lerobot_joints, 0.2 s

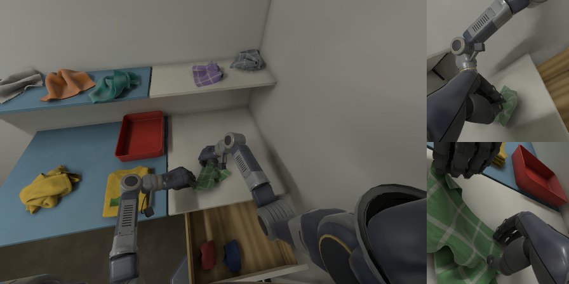R joints 0 24 -11 66 34 -71 -62, 514 -66 777, -2 -4 -100, 41 91 -5, 32, tips 15 23 124, 21 70 126, 4 70 125, -13 70 122, -28 73 109. L joints -1 2 5 85 67 -83 -90, 398 23 838, 9 -49 -86, -15 85 -50, 0, tips 13 -46 121, 22 -49 125, 4 -46 125, -13 -47 122, -28 -49 109. Torso joints 636. Base. Head -10 52. Camera 112 -18 1490, 60 -10 -79, -17 -98 0
{"right_j1.pos": 0.5, "right_j2.pos": 23.9, "right_j3.pos": -11.0, "right_j4.pos": 66.2, "right_j5.pos": 33.9, "right_j6.pos": -71.1, "right_j7.pos": -61.6, "right_grip.pos": 33, "right_thumb_x.pos": 14.6, "right_thumb_y.pos": 23.2, "right_thumb_z.pos": 124.3, "right_index_x.pos": 21.1, "right_index_y.pos": 69.9, "right_index_z.pos": 125.6, "right_middle_x.pos": 4.3, "right_middle_y.pos": 70.0, "right_middle_z.pos": 124.9, "right_ring_x.pos": -12.6, "right_ring_y.pos": 70.1, "right_ring_z.pos": 121.7, "right_little_x.pos": -27.8, "right_little_y.pos": 72.6, "right_little_z.pos": 109.5, "left_j1.pos": -1.0, "left_j2.pos": 2.2, "left_j3.pos": 4.6, "left_j4.pos": 85.0, "left_j5.pos": 67.4, "left_j6.pos": -82.7, "left_j7.pos": -90.3, "left_grip.pos": 0, "left_thumb_x.pos": 13.1, "left_thumb_y.pos": -46.4, "left_thumb_z.pos": 121.4, "left_index_x.pos": 21.6, "left_index_y.pos": -48.7, "left_index_z.pos": 125.1, "left_middle_x.pos": 3.8, "left_middle_y.pos": -46.5, "left_middle_z.pos": 125.3, "left_ring_x.pos": -12.6, "left_ring_y.pos": -46.8, "left_ring_z.pos": 122.0, "left_little_x.pos": -27.6, "left_little_y.pos": -48.9, "left_little_z.pos": 109.5, "t1.pos": 635.6, "forward.pos": 0.0, "left.pos": 0.0, "turn_left.pos": 0.0, "pan.pos": -10.0, "tilt.pos": 51.9}

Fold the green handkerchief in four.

{"right_j1.pos": 0.5, "right_j2.pos": 23.9, "right_j3.pos": -10.9, "right_j4.pos": 65.7, "right_j5.pos": 34.0, "right_j6.pos": -70.8, "right_j7.pos": -62.0, "right_grip.pos": 33, "right_thumb_x.pos": 14.7, "right_thumb_y.pos": 23.3, "right_thumb_z.pos": 124.3, "right_index_x.pos": 21.4, "right_index_y.pos": 70.1, "right_index_z.pos": 125.5, "right_middle_x.pos": 4.4, "right_middle_y.pos": 70.1, "right_middle_z.pos": 124.9, "right_ring_x.pos": -12.5, "right_ring_y.pos": 70.1, "right_ring_z.pos": 122.0, "right_little_x.pos": -28.1, "right_little_y.pos": 72.4, "right_little_z.pos": 109.5, "left_j1.pos": -1.0, "left_j2.pos": 2.2, "left_j3.pos": 4.6, "left_j4.pos": 84.9, "left_j5.pos": 67.4, "left_j6.pos": -82.6, "left_j7.pos": -90.2, "left_grip.pos": 0, "left_thumb_x.pos": 20.4, "left_thumb_y.pos": -77.2, "left_thumb_z.pos": 102.3, "left_index_x.pos": 18.2, "left_index_y.pos": -25.2, "left_index_z.pos": 112.3, "left_middle_x.pos": 5.2, "left_middle_y.pos": -35.8, "left_middle_z.pos": 118.9, "left_ring_x.pos": -12.6, "left_ring_y.pos": -46.7, "left_ring_z.pos": 122.0, "left_little_x.pos": -27.5, "left_little_y.pos": -48.8, "left_little_z.pos": 109.5, "t1.pos": 635.6, "forward.pos": 0.2, "left.pos": 0.0, "turn_left.pos": 0.0, "pan.pos": -10.0, "tilt.pos": 51.9}
